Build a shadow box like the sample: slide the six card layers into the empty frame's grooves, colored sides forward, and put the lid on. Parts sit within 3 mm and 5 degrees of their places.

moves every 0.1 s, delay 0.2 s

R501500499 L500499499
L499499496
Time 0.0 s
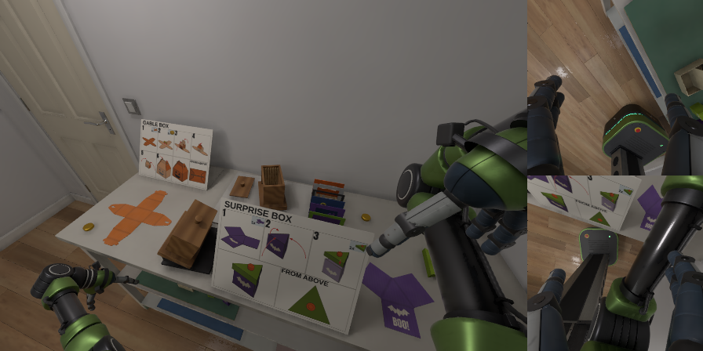C539 R553554284498600504600501509126t500425646i512574647m488574647e589571326 L353711330497600504583500555126t500575645i512426647m488426647e409650266 E500539

L498498492501499499500
L495497482502498496500
L492495471503496494500
L492491466506493489500
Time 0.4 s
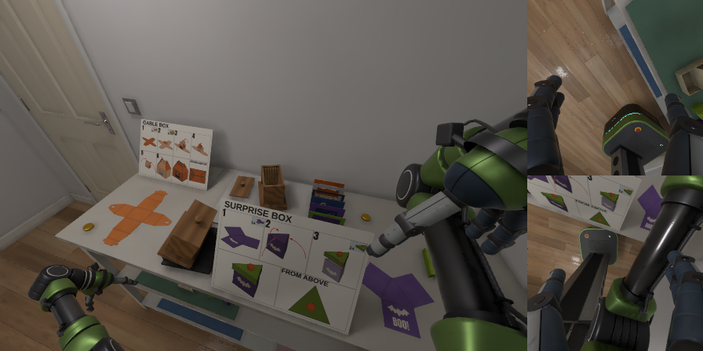C539 R553554284498600504600501509126t500425646i512574647m488574647e589571326 L352711327499600505583498556126t500575645i512426647m488426647e408651264 E500539

L494486468510490485500
L498481475513487481500
L502479481514485479500
L504480487513486480500
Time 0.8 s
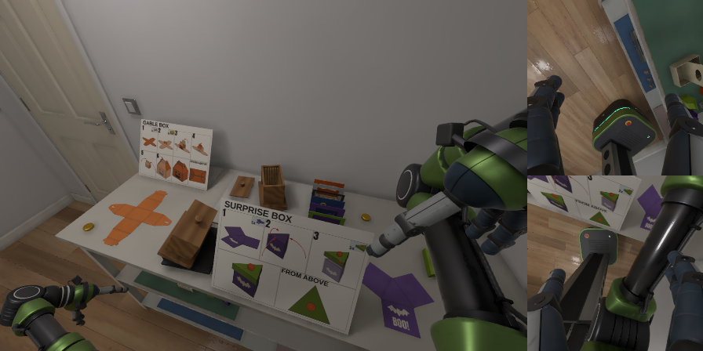C539 R553554284498600504600501509126t500425646i512574647m488574647e589571326 L350706317514598516574479564126t500575645i512426647m488426647e406651258 E500539

L504482490512488483500
L503486493509491487500
L502490495506494491500
L502494498504497495500
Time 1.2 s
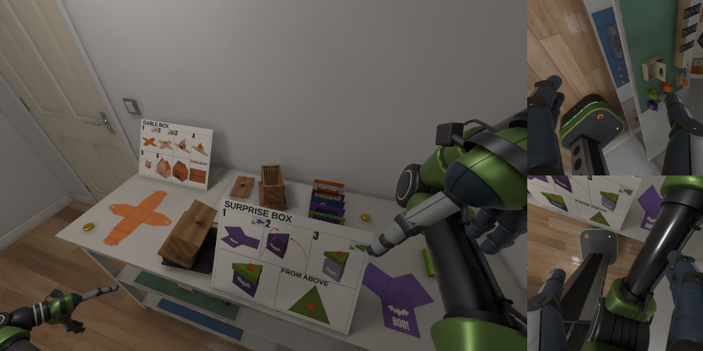C539 R553554284498600504600501509126t500425646i512574647m488574647e589571326 L351700314531589534557455569126t500575645i512426647m488426647e405652253 E500539

hold
L501499499501499499500
hold
hold
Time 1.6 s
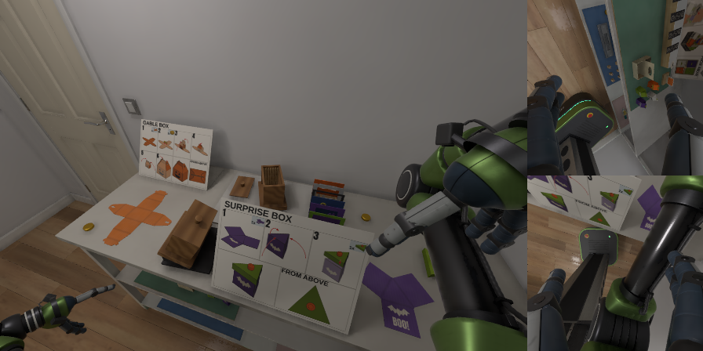C539 R553554284498600504600501509126t500425646i512574647m488574647e589571326 L352699313534586538552450569126t500575645i512426647m488426647e405652253 E500539

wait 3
L501498499
hold
hold
L501499499
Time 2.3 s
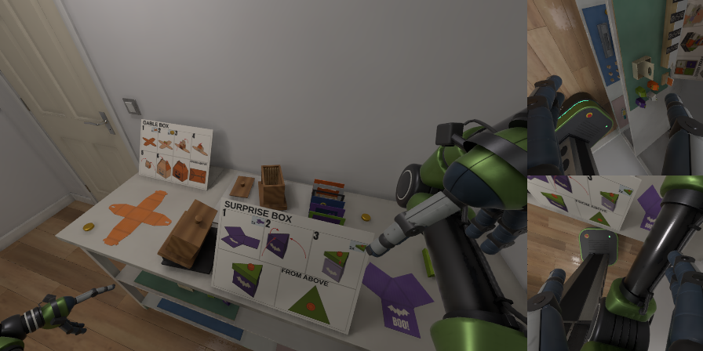C539 R553554284498600504600501509126t500425646i512574647m488574647e589571326 L352699313534586538552450569126t500575645i512426647m488426647e405652253 E500539

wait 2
R501499498
R501497498 L501497499
R501493498e499494500 L501492499e499493501
R501488499e499489500 L500487499e499486501
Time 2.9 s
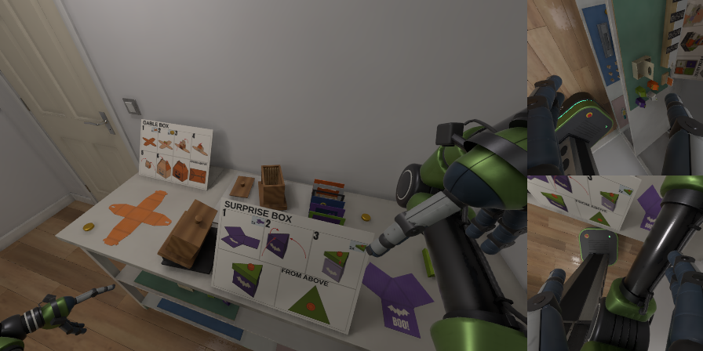C539 R553554284498600504600501509126t500425646i512574647m488574647e589571326 L352698313534586538552450569126t500575645i512426647m488426647e406652252 E500539

R501482499e499484500 L500481500e499480501
R501478499e499479500 L500477499e499477501
R501473498e499474500 L501472499e500475501
R501468498e499469500 L501468499e500474501
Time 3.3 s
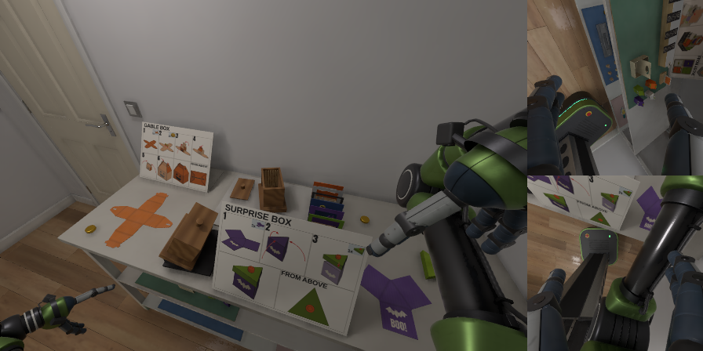C539 R553554284498600504600501509126t500425646i512574647m488574647e589571326 L352698313534586538552450569126t500575645i512426647m488426647e405652252 E500539

R501469498e499470500 L501468499e500474501
R501472499e499473500 L501471499e499474501
R501473499e499475500 L501472499e499474501
R501473499e499475500 L501473500e499474501
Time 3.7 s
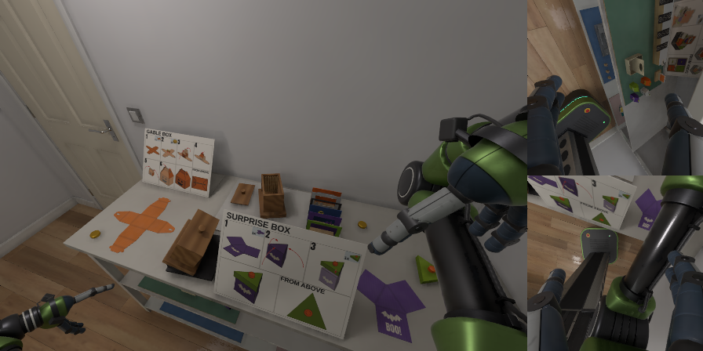C539 R553553284498600504600501509126t500425646i512574647m488574647e589571326 L352697313534586538552450569126t500575645i512426647m488426647e406653252 E500539

R501474499e499476500 L501474500e499474501
R501474498e499476500 L501474499e499474501
R501474498e499475500 L500473499e499474501
R501474498e499476500 L500473499e499474501
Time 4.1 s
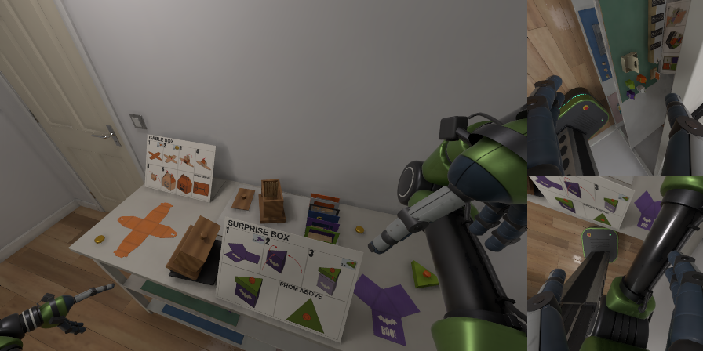C539 R553552284498600504600501509126t500425646i512574647m488574647e589570326 L352697313534586538552450569126t500575645i512426647m488426647e406653252 E500539

R501474499e499476500 L500473499e499474501
R501475499e499476500 L501474499e500474501
R501474499e499476500 L501473499e500474501
R501475498e499476500 L501474499e500474501
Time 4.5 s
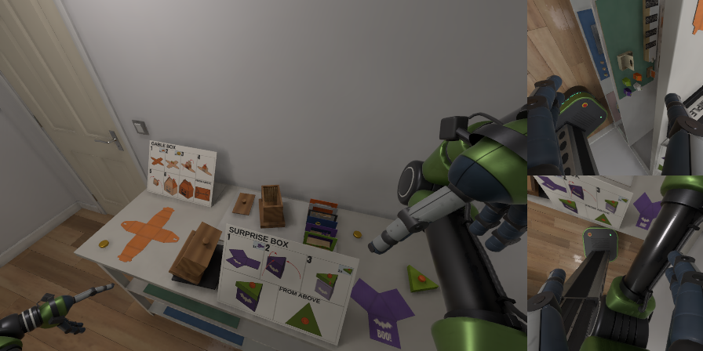C539 R553552284498600504600501509126t500425646i512574647m488574647e589569326 L352697313534586538552450569126t500575645i512426647m488426647e406652252 E500539

R501474498e499476500 L501474499e499474501
R501474498e499476500 L501474499e499474501
R501474499e499476500 L501473499e499474501
R501474499e499476500 L501473499e499474501
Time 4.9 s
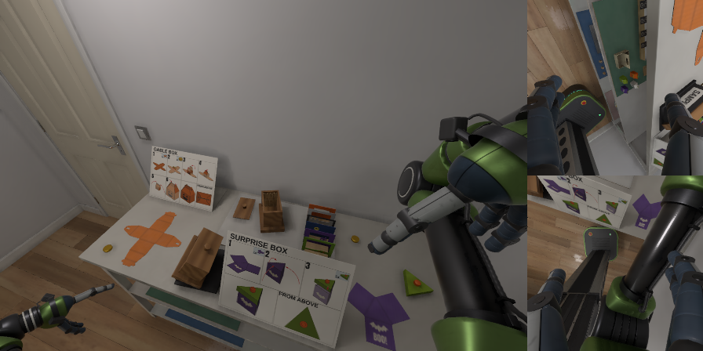C539 R553553284498600504600501509126t500425646i512574647m488574647e589571326 L352697313534586538552450569126t500575645i512426647m488426647e406653252 E500539

R501474499e499475500 L501473499e499474501
R501474498e500475500 L501473499e499474501
R501474498e500476500 L500474499e499474501
R501475498e500476500 L500474499e499474501
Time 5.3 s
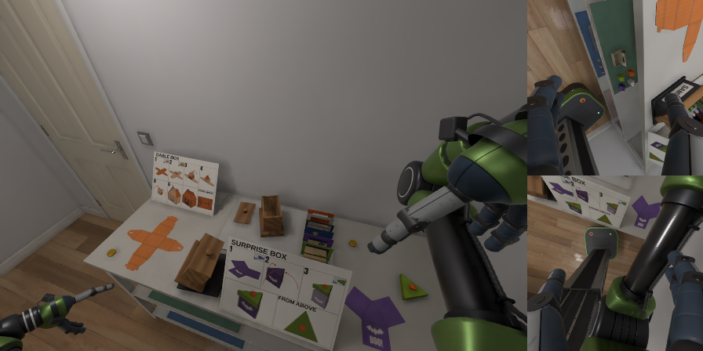C539 R553553284498600504600501509126t500425646i512574647m488574647e589571326 L352697313534586538552450569126t500575645i512426647m488426647e406653252 E500539

R501475498e499477500 L501474499e499474501
R501476498e499477500 L501475499e499474501
R501478499e499480500 L501478499e499474501
R502482499e499484500 L501482499e499476501
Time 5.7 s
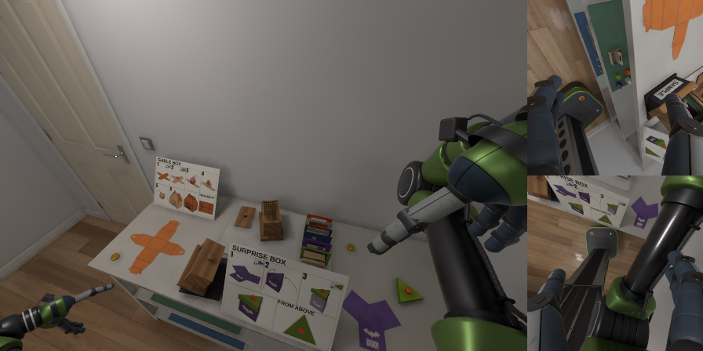C539 R553553284498600504600501509126t500425646i512574647m488574647e589570326 L352697313534586538552450569126t500575645i512426647m488426647e406652252 E500539

R501487499 L501486499e499483501
R501493498
hold
hold
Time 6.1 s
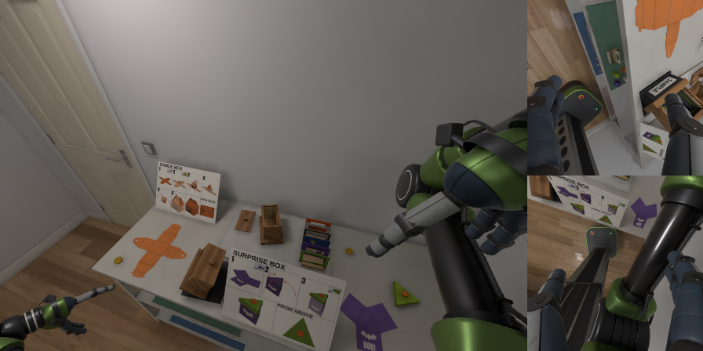C539 R553555284498600504600501509126t500425646i512574647m488574647e589571326 L352699313534586538552450569126t500575645i512426647m488426647e406652252 E500539

hold
B499499503
B497497509
B494494517
B491492526
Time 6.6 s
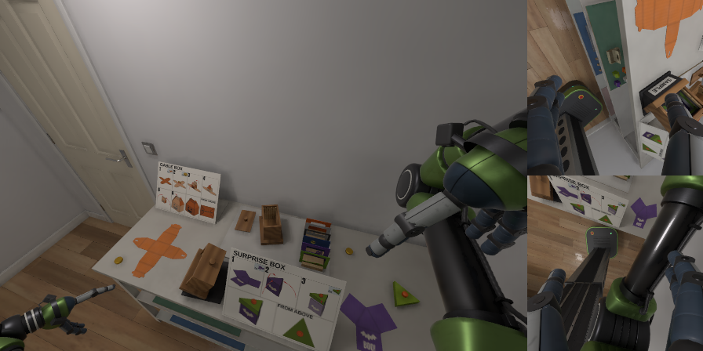C539 R553554284498600504600501509126t500425646i512574647m488574647e589571326 L352699313534586537552450569126t500575645i512426647m488426647e406652251 E500539

B488489533
B485487540
B483484547
B482482554
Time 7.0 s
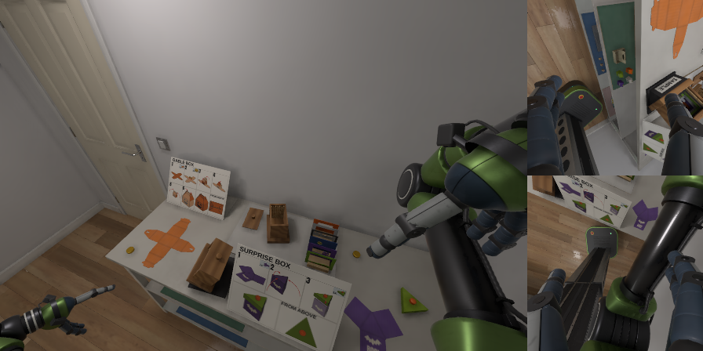C539 R553554284498600504600501509126t500425646i512574647m488574647e589571326 L352699313534586537552450569126t500575645i512426647m488426647e406652249 E500539

B480480560
B478478565
B476476569
B475475574
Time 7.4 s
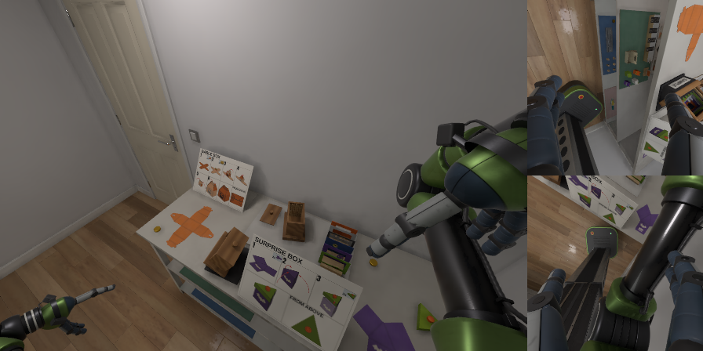C539 R553554284498600504600501509126t500425646i512574647m488574647e588571327 L352699313534586538552450569126t500575645i512426647m488426647e406652248 E500539

B474474577
B473473580
B473472581
B473472583
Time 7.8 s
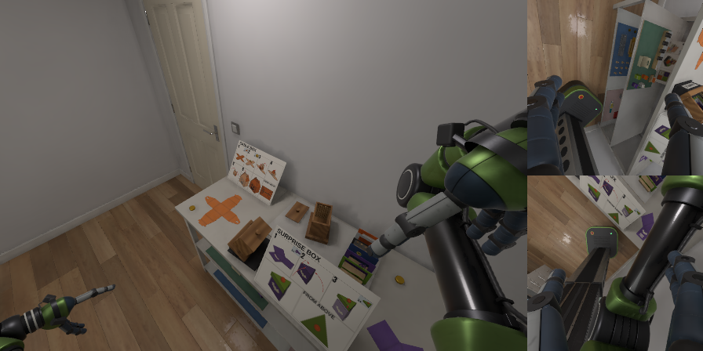C539 R553554284498600504600501509126t500425646i512574647m488574647e588571327 L352699313534586538552450569126t500575645i512426647m488426647e407652248 E500539

B472472583
B472472582
B473472581
B474473579
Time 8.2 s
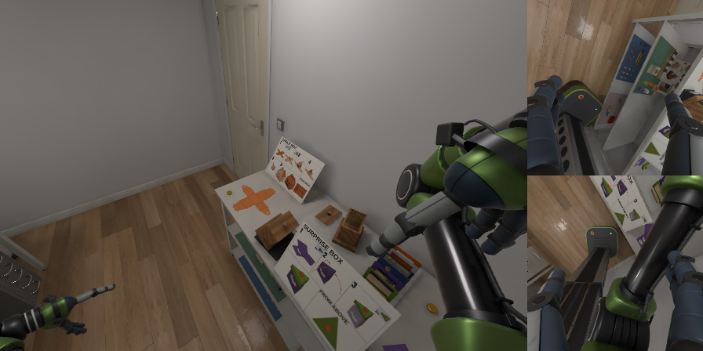C539 R553554284498600504600501509126t500425646i512574647m488574647e587571327 L352699313534586538552450569126t500575645i512426647m488426647e406652248 E500539

B474474576
L501499500 B475476573
B477477569
B479479563
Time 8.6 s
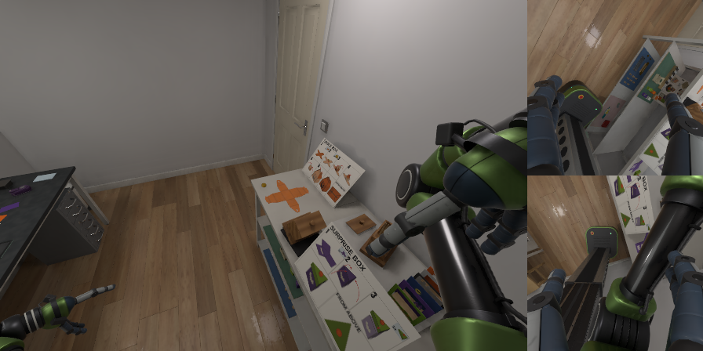C539 R553554284498600504600501509126t500425646i512574647m488574647e587571327 L352699313534586538552450569126t500575645i512426647m488426647e406652249 E500539

B480481558
B482483552
B484485545
B487487538
